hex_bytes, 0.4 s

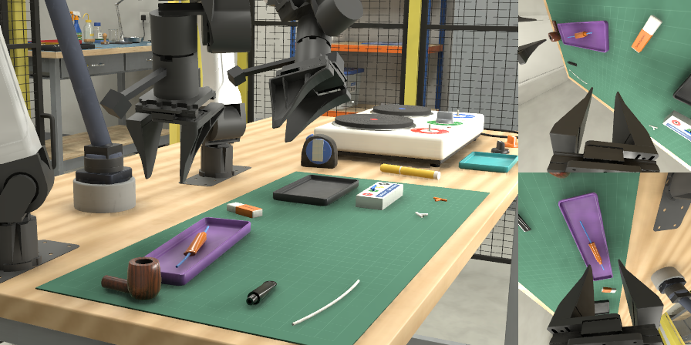R -116 206 978, 1 98 19, -96 -5 29, 45. L 39 183 1202, -7 74 -67, 48 61 62, 39. Camera 322, 0 21 98, 100 -1 0

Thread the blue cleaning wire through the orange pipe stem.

done
